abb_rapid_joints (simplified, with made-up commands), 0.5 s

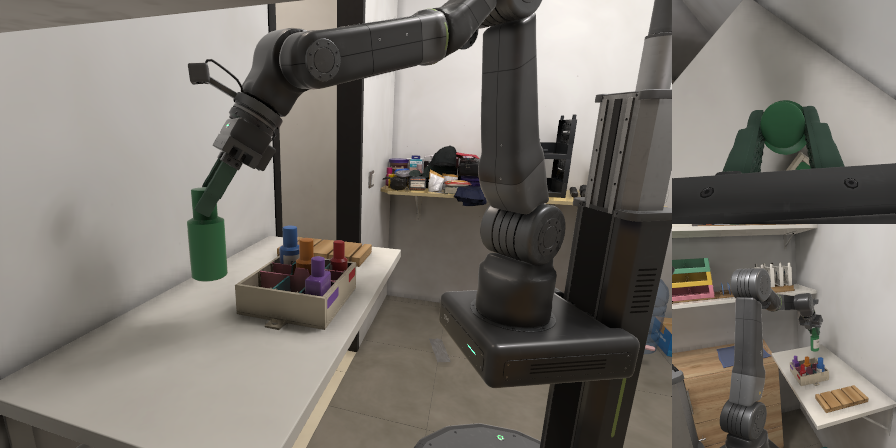R joints -24 24 79 -6 44 11, 635 169 181, 52 15 -84, 28 -96 0, 30. Torso joints 371. Camera 518 708 284, -11 -96 -25, -99 11 0
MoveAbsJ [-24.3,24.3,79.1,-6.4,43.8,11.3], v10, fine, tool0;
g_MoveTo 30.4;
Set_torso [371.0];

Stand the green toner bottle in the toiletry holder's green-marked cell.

MoveAbsJ [-23.5,14.4,92.5,-7.5,40.4,13.0], v200, fine, tool0;
g_MoveTo 0.0;
